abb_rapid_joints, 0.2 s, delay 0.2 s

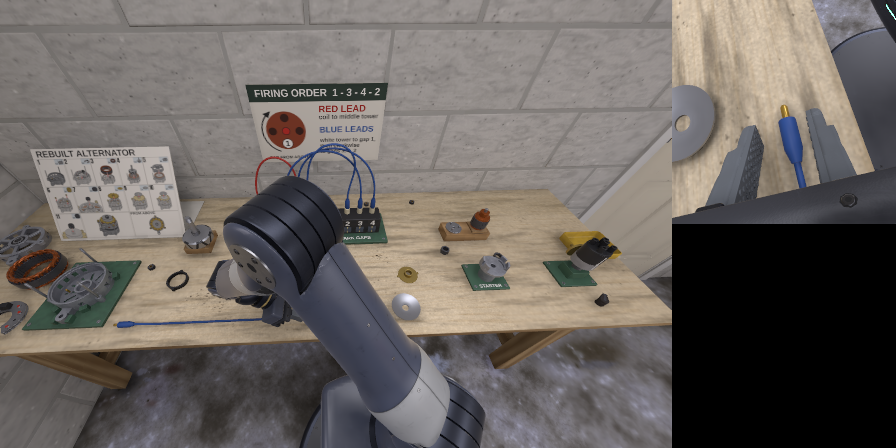R joints -55 45 92 -24 82 -23, 312 208 43, 0 -70 -71, -100 0 0, 36. Torso joints 436. Base. Head -2 46. Camera 21 152 663, 69 -3 -72, -4 -100 0
MoveAbsJ [-55.3,45.0,92.3,-23.9,82.5,-22.6], vmax, fine, tool0;
g_MoveTo 35.6;
Set_torso [436.2];
Set_base [0.0,0.0,0.0];
Set_head [-2.3,45.9];

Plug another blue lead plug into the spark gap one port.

MoveAbsJ [-55.0,47.8,92.9,-24.3,79.3,-22.0], vmax, fine, tool0;
g_MoveTo 31.7;
Set_base [0.0,0.2,0.0];
